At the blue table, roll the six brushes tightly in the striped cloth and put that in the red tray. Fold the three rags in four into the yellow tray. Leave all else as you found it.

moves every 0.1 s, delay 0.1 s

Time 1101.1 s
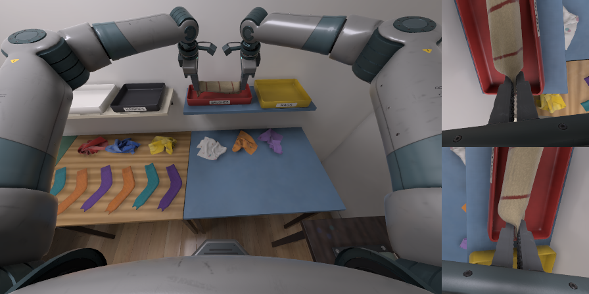C552 R523596413499594534498466594006e586531332 L468596411499594533501533406005e404535332 E500552

hold
hold
hold
hold
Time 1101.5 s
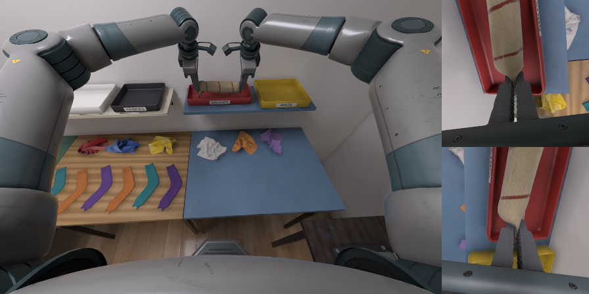C552 R523596413499594534498466594006e586531333 L468596411499594534501534406005e404535332 E500552

hold
hold
R499504496 L501505496
R499508495 L501509495
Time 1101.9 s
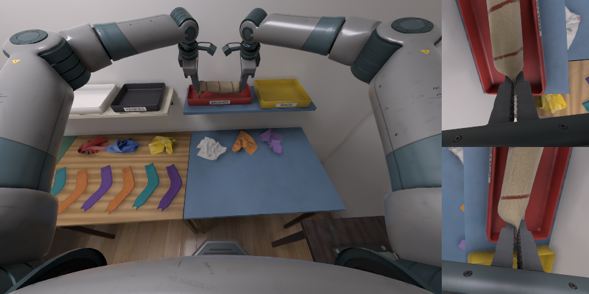C552 R523596413499594534498466594006e586531332 L468596411499594534501534406005e404536332 E500552

R499513495 L501514495
R499514496 L501514495
R499513498 L501514498
R499512501499500500500 L501512501
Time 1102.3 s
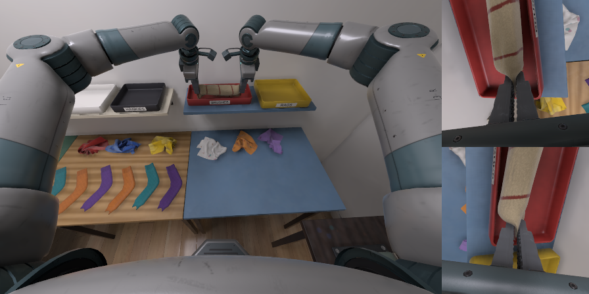C552 R523601412500594534498466594006e586533333 L468601410499594534501534406005e403538332 E500552

R499510504 L501510504499500499500
R499509507498500500500 L501509507
R499508509e484507506 L501508509498500500500
R499507510498500500500 L501508511498500500500
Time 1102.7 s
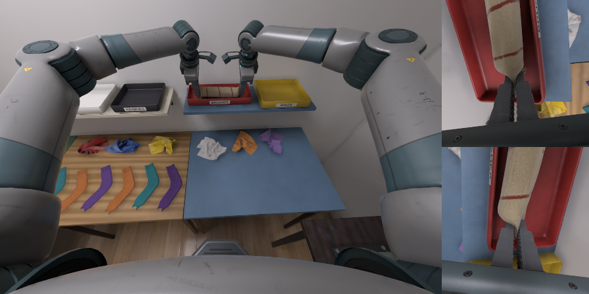C552 R523604415500595533498467595006e585535334 L468604413500595532501532405005e404540333 E500552

R499507511498500500500 L501507512497500500500
R499506512497500501500 L501506512
R498505513497500501500 L501505512497500500500
R498504512497500500500 L501505512497500500500
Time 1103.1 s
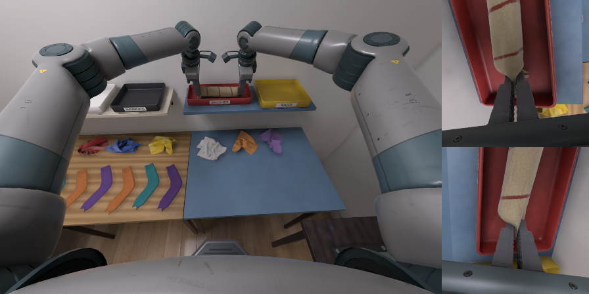C552 R522607420499596529498471596006e579537335 L468607418499596529501529404005e409542335 E500552

R498503511497500500500 L501504511
R498503508 L501503508498500500500
R498502504499500500500 L501501504
R499501500
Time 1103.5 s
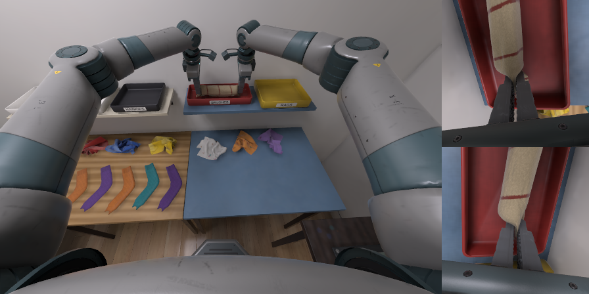C552 R522608424500597526498474597006e573540336 L468608422499597526502526403005e415543336 E500552

hold
hold
hold
R499501500 L501501501
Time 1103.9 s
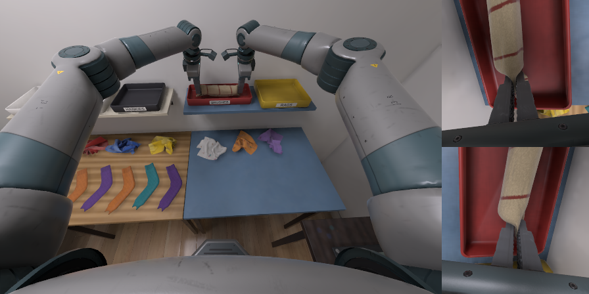C552 R522608425500597526498474597006e571540337 L468608422499597525502525403005e416544336 E500552

R499502503499500500500 L501503503499501499500
R498503504 L501504505
R498504504499500500500 L501504505499500500500
R499504503 L501504503499500500500
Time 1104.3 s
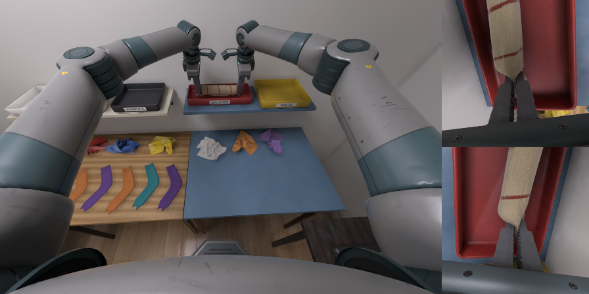C552 R522609426500597525498475597006e569541337 L467609424500597524501524403005e418544337 E500552

R499504502 L502504501
R499503501 L502504500
R499503500 L502503500
hold
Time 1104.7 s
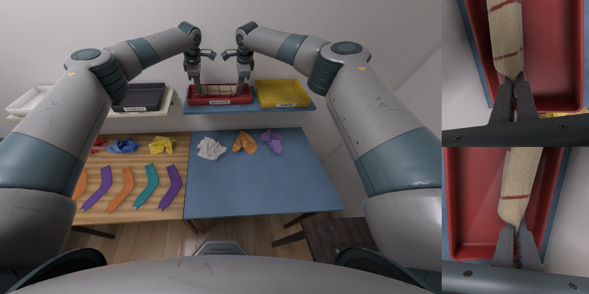C552 R522610428500597525498475597006e566542338 L467610426499597524501524403005e421545337 E500552

hold
hold
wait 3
L501501497500500500510
hold
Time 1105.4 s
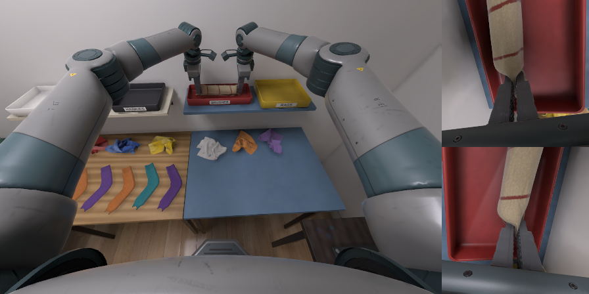C552 R522610428500597525498475597006e566543338 L468610426499597524502524403005e422546337 E500552

R499501496499500501506 L501500497500500500507
R500500496
R500499497500500500500 L500499497
hold
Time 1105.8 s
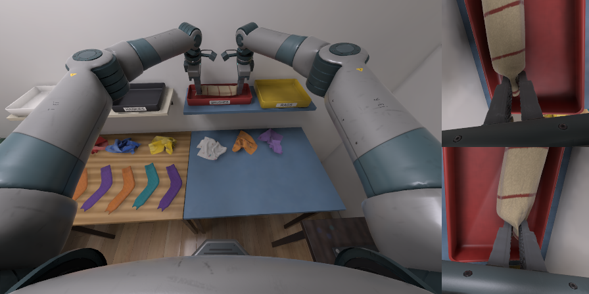C552 R522611428499597524498476597012e566543338 L468611426499597524502524403012e422546337 E500552

hold
hold
hold
hold
hold
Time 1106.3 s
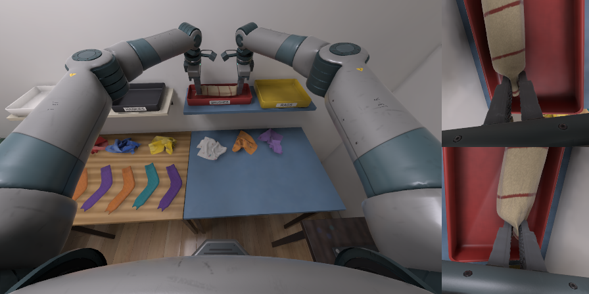C552 R522610428500597524498476597012e566543338 L468611426499597524502524403012e421546337 E500552

R500499497
hold
hold
hold
hold
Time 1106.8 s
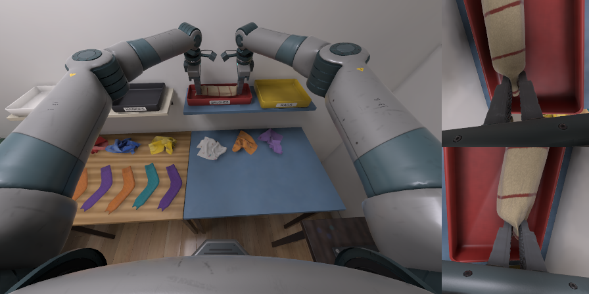C552 R522611428500597524498476597012e566543338 L468611426499597524502524403012e421546337 E500552

hold
hold
hold
hold
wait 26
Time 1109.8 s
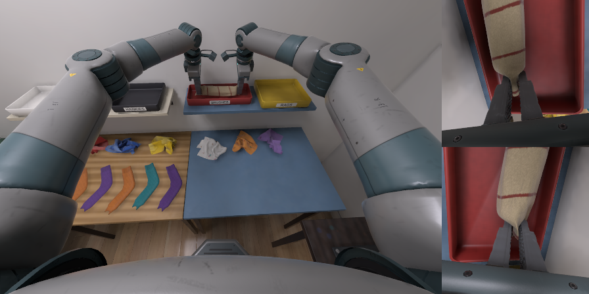C552 R522611428500597524498476597012e566543338 L468611426499597524502524403012e421546337 E500552

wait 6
R500499498500500500506 L500499498500500500507
R500498498 L500498498
R500498497500500500504 L500498497500500500504
R500497497 L500497497
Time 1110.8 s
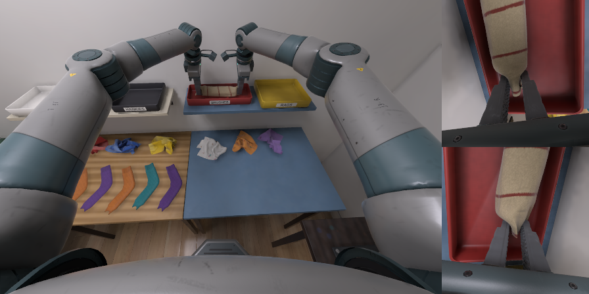C552 R522611428500597524498476597018e566543338 L468611426499597524502524403019e421546337 E500552

R502497497 L499497497
R504497498 L497497498
R506497498 L495497498e502498499
R507498499e497500500 L493497498
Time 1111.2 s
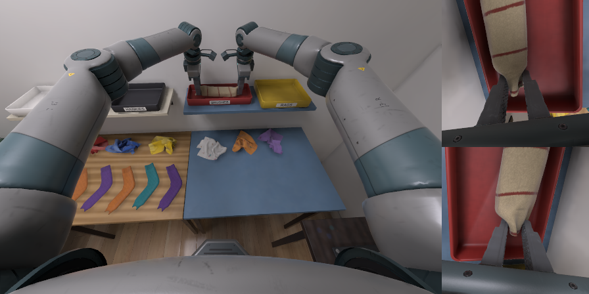C552 R522610428500597524498476597023e567542338 L467610425499597524502524403023e421545337 E500552

R508497498 L492497498
R509496498 L491497497
R509496497 L492496497
R507494498 L493494497
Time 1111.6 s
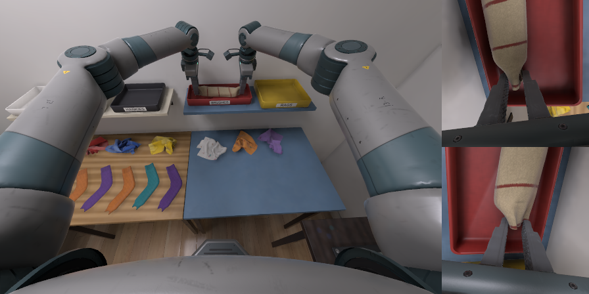C552 R525609428500597524498476597023e569541337 L465610425499597524502524403023e419544337 E500552

R506491498500500500503 L495491497
R504488497 L496488497
R503484497499500500500 L498484497499500500503
R502481497 L499481496
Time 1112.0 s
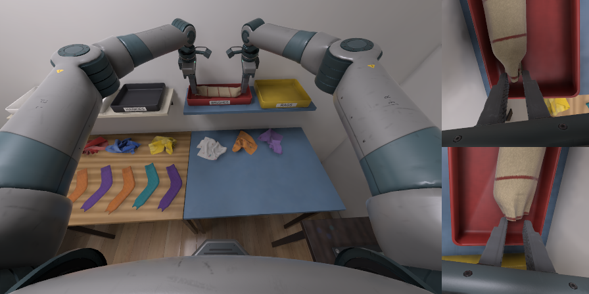C552 R527607427500597524498476597026e571540337 L463607425499597524502524403023e417543336 E500552

R500477496498500500517 L500477496499500500516
R498474495 L502474496499500500500
R495472495498500500517 L504472496498500500518
R495474495 L506474496
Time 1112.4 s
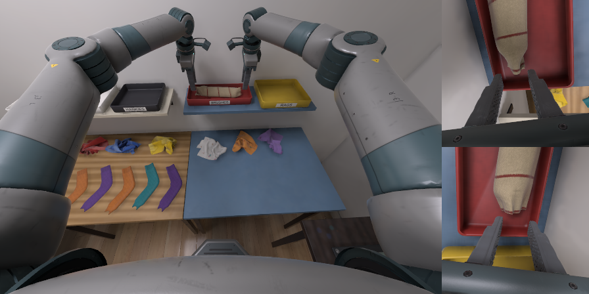C552 R527600427500598522498478598043e569537337 L462600424499598522502522403042e417539336 E500552

R495480495 L505480496
R498488496 L503488496
hold
R500498498
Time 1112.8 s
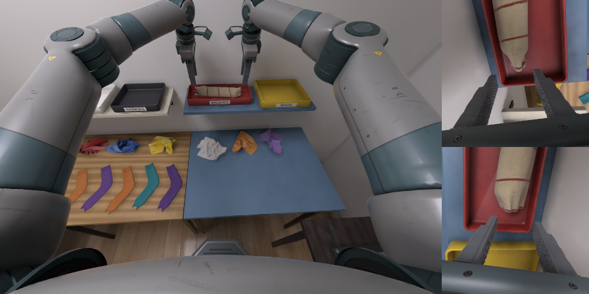C552 R526592426500598521498479598060e566533337 L464592424499598521502521402060e420535336 E500552

hold
hold
hold
hold
R501499496 L500498497
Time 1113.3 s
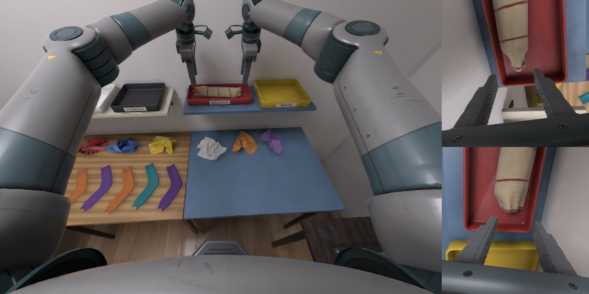C552 R525592426500598521498479598060e566533336 L464592423499598521502521402060e420535336 E500552

hold
hold
hold
R497501492500500501485 L505501493500500499485
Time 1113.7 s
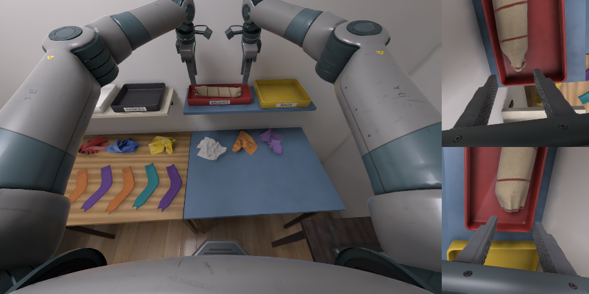C552 R526592426500598521498479598060e567533336 L464592423499598521502521402060e420535336 E500552

R492503487501499503465 L510503488501500497464
R488505482501498504500e516503498 L515505483502500496500
R486506480502497505486e517502499 L518505481502500495486
R484507479502497505500 L520507481502500495500
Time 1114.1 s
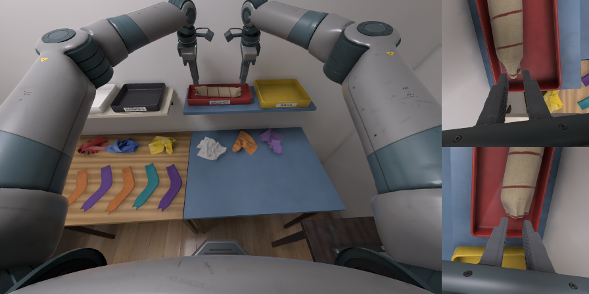C552 R523593422496597522497478597012e572533336 L468594419503597522502522403012e416536335 E500552

R482509479502497506496 L520509482502500495497
R480513481502497506500 L522514484502500494500e492510499
R479517483502498506495 L522517486503501494495
R480520486502498506500 L521521488503501494500
